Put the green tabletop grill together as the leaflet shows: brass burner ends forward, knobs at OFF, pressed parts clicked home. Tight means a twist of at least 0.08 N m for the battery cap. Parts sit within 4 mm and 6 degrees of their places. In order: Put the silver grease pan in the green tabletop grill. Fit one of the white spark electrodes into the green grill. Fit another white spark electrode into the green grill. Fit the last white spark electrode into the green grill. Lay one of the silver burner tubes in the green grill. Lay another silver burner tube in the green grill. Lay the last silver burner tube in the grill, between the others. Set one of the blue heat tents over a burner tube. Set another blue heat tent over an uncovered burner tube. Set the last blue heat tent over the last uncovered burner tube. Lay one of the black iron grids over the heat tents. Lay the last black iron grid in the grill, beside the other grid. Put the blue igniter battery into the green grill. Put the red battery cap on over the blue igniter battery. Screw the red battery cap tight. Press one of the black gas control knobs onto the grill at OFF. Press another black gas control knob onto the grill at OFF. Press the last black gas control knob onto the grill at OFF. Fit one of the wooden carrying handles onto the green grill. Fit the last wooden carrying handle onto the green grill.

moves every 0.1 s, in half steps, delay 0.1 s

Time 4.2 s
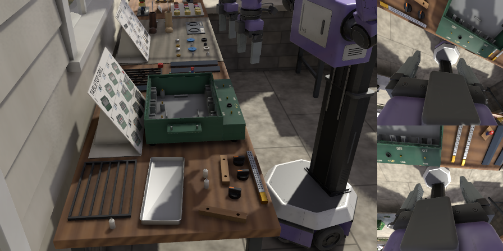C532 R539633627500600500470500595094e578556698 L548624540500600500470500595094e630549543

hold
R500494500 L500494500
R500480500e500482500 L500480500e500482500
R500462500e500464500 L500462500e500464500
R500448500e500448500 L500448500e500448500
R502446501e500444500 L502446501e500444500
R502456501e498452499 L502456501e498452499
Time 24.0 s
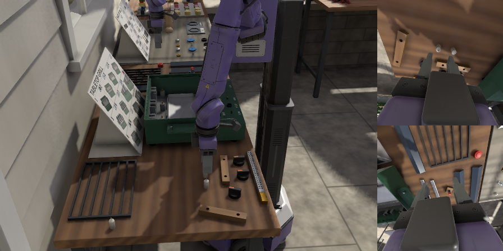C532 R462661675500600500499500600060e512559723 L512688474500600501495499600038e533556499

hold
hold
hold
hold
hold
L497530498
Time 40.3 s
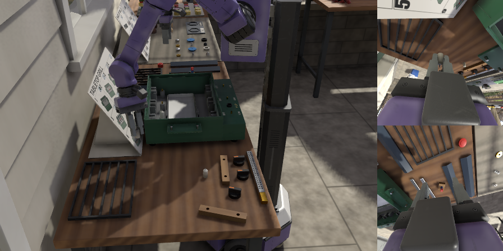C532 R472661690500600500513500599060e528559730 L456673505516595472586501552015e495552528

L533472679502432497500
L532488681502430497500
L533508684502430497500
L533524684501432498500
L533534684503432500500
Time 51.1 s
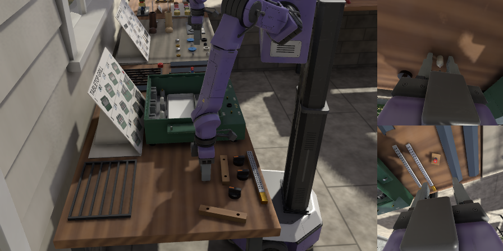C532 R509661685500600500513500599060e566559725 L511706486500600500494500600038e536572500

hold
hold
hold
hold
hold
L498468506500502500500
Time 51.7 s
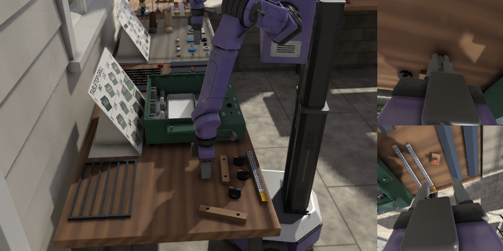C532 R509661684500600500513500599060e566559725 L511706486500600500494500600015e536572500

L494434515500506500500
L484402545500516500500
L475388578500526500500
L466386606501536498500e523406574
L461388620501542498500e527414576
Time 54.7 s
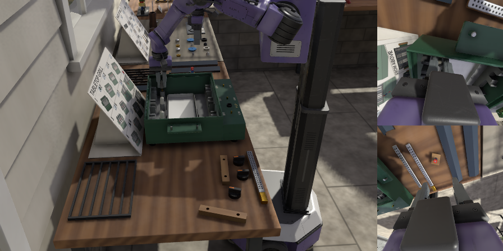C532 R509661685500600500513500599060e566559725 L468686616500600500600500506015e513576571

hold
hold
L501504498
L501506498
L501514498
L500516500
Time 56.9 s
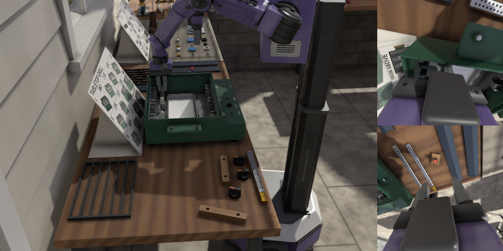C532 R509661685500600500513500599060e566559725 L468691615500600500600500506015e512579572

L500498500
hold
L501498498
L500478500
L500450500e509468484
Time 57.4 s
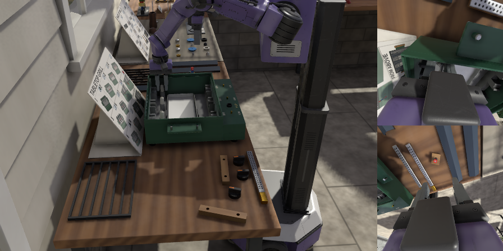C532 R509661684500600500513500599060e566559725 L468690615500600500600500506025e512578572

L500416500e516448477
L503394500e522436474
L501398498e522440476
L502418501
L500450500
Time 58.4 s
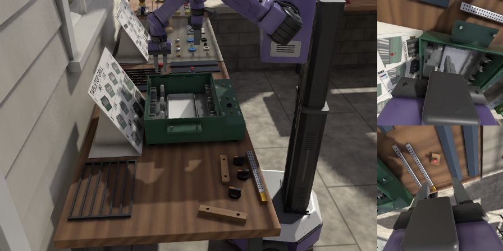C532 R509661685500600500513500599060e566559725 L468668615500600500600500506025e517565567

B496500512
B491500527
L502498497 B485499541
R502498494 B481499553
L505498494 B478499562
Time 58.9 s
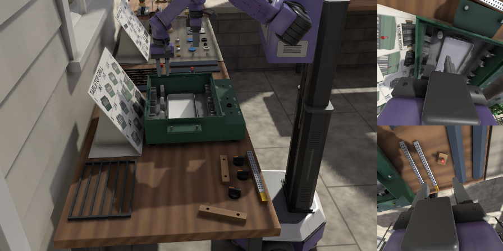C532 R507662676500600500504500600060e561559722 L473669603500600500599500514025e524565560

B476498569
R500500500 L500500497 B473498574
B473498575
B473498574
B474498572
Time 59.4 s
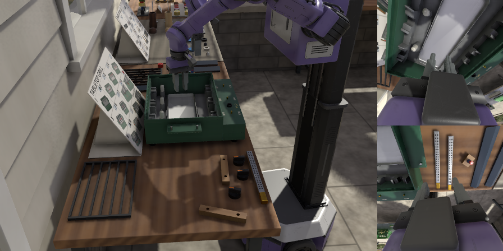C532 R507662647500600500478500598060e547559707 L493669568500600500592500540025e552565541

B476498565
B480499556
L498500503 B484499545
B488499534
B493500521
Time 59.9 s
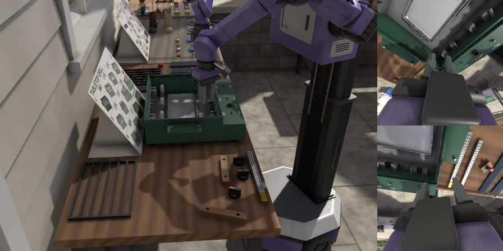C532 R513661626500600500458500591060e538559691 L516668545500600500581500558025e581565531

R499500502 L498500503
R498500503
hold
hold
hold
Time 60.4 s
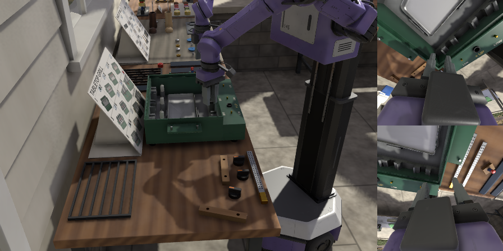C532 R513662624500600500456500590060e537559689 L517668544500600500580500560025e585565530

hold
hold
hold
R517512524503514492482 L518496478500494500500
R537526551507528483500 L540492455500488500500
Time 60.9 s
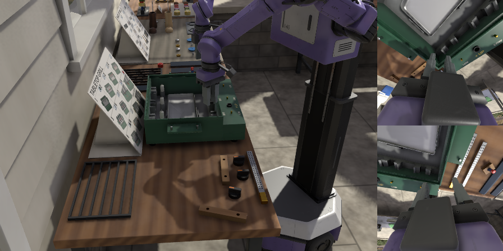C532 R514662625501600500457500590055e538559689 L518668543500600500579500561025e586565530

R561548583510544473500e510516541 L565484424500478500500
R573566600510552465500e509530553 L583480405500472500500
R573592597507552466500e496546549 L596478391500468500500
R562612582507544470500e481558533 L601478388501468498500
R547610561504534478500 L602478386501468498500
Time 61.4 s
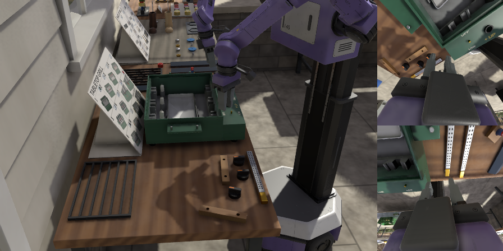C532 R525674641520598502486501599042e539563696 L532665527499600500568501573025e595557523

R534592542503524485500 L598480388501468498500
R520556524501514491500 L583482405501472498500
R511528513 L565486426501478498500
R504508505 L540492455
L518496478498494499500
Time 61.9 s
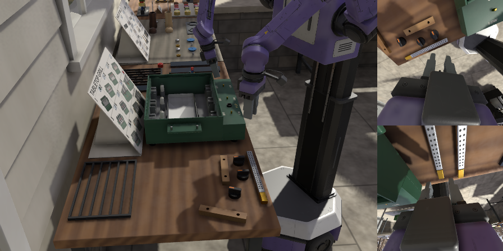C532 R531688648530596500499500600042e535572698 L549661507499600501553500585025e611550513

hold
L501500498
hold
hold
hold
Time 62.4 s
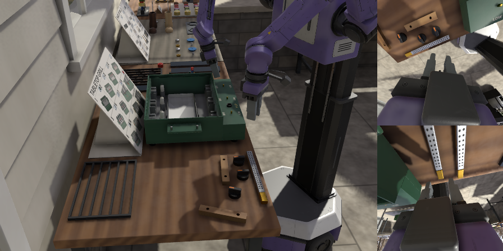C532 R531689648530596500500500600042e535572698 L551661505500600500552500586025e612549513

hold
hold
R483514500
R471530499
R472552497
R487566498e468546479
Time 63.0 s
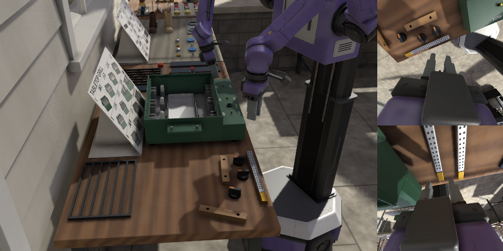C532 R528691648530596500499500600042e532575696 L551661505500600500552500586025e612549513

R503572500
R512566501
R512548501
R510530500
hold
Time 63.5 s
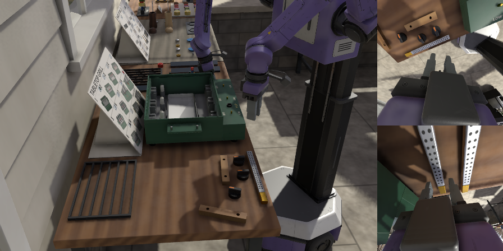C532 R529703648530595500499500600042e527582693 L551661505500600500552500586025e612549513

R503506500
hold
R500500500500500500460
R500500500500500500460
R500500500500500500460
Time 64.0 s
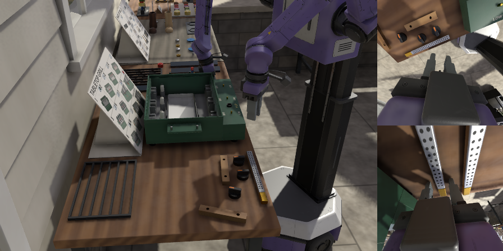C532 R529705648530596500500500600042e527583692 L551661505500600500552500586025e612549513

R500500500500500500481
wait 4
R500466500
R500430497e529458531
R494386488e545434537
R491358479e555424537
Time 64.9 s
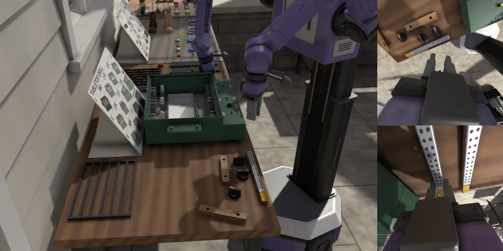C532 R529699647530596500500500600020e530577695 L551661505500600500552500586025e612549513

R484344461500498500500e552422520
R475348445e540428496
R459376414501496498500e506446455
R444412383501494498500e476466414
R434444359e454486383
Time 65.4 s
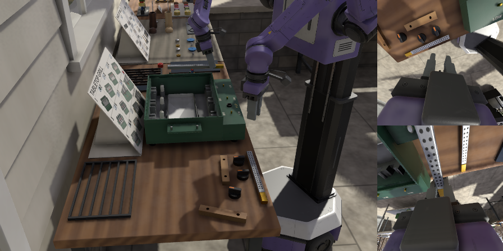C532 R523671637529596501499500600020e535564692 L551661505500600500552500586025e612549513

R431468349500494500500e450502370
R439494362497496500500
R452520386496496502500
R468548425
R482562460 L500498503
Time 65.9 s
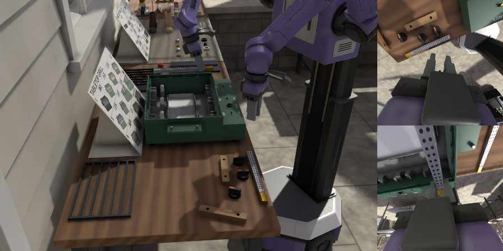C532 R512667612530595503495499600020e527566672 L551661505500600500552500586025e612549513

R492552484
R498530496499500502500
hold
hold
hold
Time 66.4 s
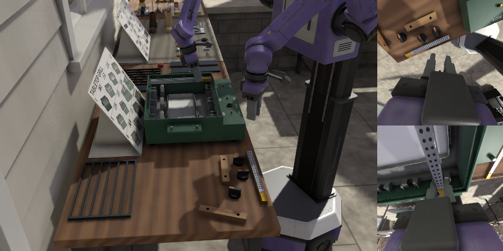C532 R509675607530595501494500600020e524571665 L551661505500600500552500586025e612549513

hold
hold
R499504502
R498510503
R499518502
R499524502
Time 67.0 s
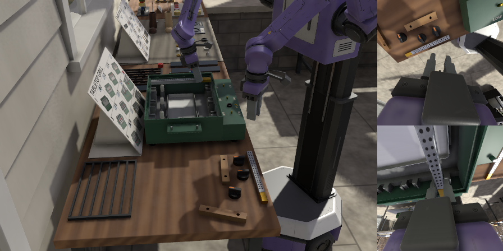C532 R509677607530595501494500600020e524572665 L551661505500600500552500586025e612549513

hold
R500510500
hold
hold
hold
hold
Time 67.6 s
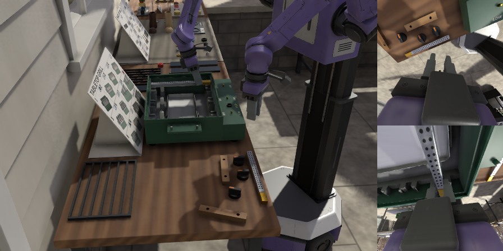C532 R509679607530595502494500600020e523573664 L551661505500600500552500586025e612549513

R500524500e493520500
R500548500
R499568502
R499568502
R500550500
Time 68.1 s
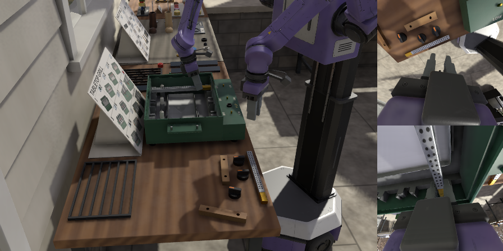C532 R509687607530595502494500600020e522577663 L551661505500600500552500586025e612549513

hold
hold
hold
hold
hold
R500500500500500500512 L503516472500516500517
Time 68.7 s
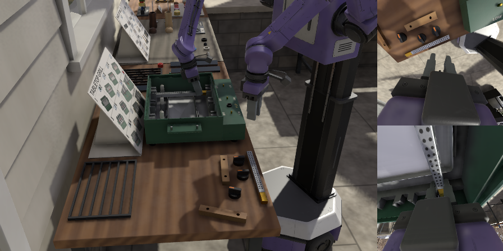C532 R509692607530596502494500600020e521581661 L551661505500600500552500586025e612549513

L507532443500534500500
L511554407500554500500
R501494498 L512570381500568500500
R500470500 L514580367500578500500
R498440506 L516584361500582500500
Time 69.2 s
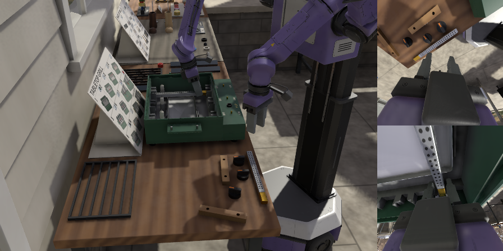C532 R509691607530596501494500600032e521581661 L552668493500600501571500570042e614557503

R496406529500500507500e524436552 L516584361499582502500
R495388558501500513500e539420580 L517580364497580500500
R492392593499500522500 L515568383497570500500
R489410621500500527500 L512554408497554500500
R488428639498500530500e581440637 L507532443499534502500
